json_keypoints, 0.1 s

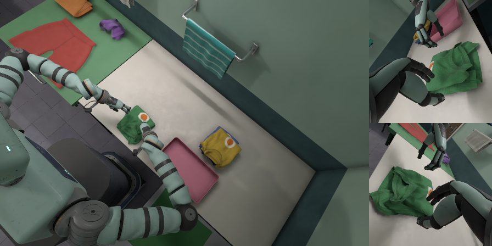R 416 -83 76, 5 9 -99, 50 86 10, 38, tips 12 14 104, 18 65 105, 3 65 105. L 415 78 77, 6 -9 -99, -52 85 -11, 38, tips 13 -14 104, 18 -65 105, 3 -65 105. Base. Camera 286 -330 1037, 29 13 -95, 65 -75 10
{"right": {"points": [410.6, -94.3, 195.6, 401.6, -108.3, 73.2, 430.8, -58.3, 79.2], "thumb": [12.3, 14.1, 104.4], "index": [18.0, 65.0, 105.5], "middle": [3.1, 64.9, 105.2]}, "left": {"points": [408.1, 88.9, 196.1, 399.8, 102.5, 73.6, 430.2, 53.2, 80.0], "thumb": [12.9, -14.0, 104.3], "index": [17.9, -64.9, 105.3], "middle": [3.2, -64.9, 105.1]}, "base": [0.0, 0.0, 0.000]}

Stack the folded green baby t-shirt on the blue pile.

{"right": {"points": [407.0, -83.8, 177.1, 397.7, -98.2, 54.7, 427.5, -47.3, 60.8], "thumb": [12.5, 13.2, 104.4], "index": [17.9, 65.7, 105.4], "middle": [3.2, 65.5, 105.1]}, "left": {"points": [409.5, 76.9, 177.4, 401.9, 91.6, 54.9, 429.0, 39.2, 61.3], "thumb": [13.0, -13.1, 104.3], "index": [17.9, -65.5, 105.2], "middle": [3.3, -65.4, 105.1]}}
